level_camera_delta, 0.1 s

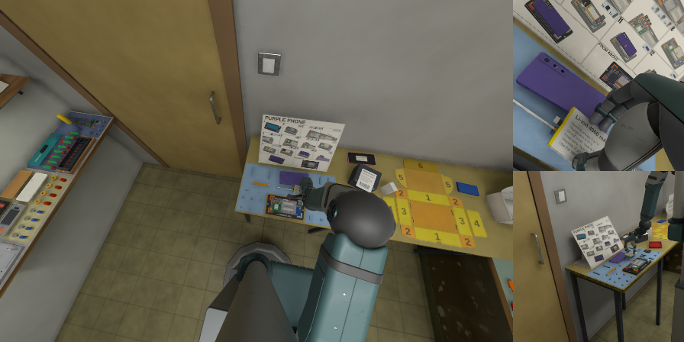R 234 850 274, 1 100 0, 28 0 96, 40, tips 15 16 124, 21 69 125, 4 72 125. Base. Head 100 66. Camera 908, 0 91 41, 100 0 0

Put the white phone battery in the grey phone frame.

R472501469500495500485t502513498i500492498m500495499 B500500500 E499500
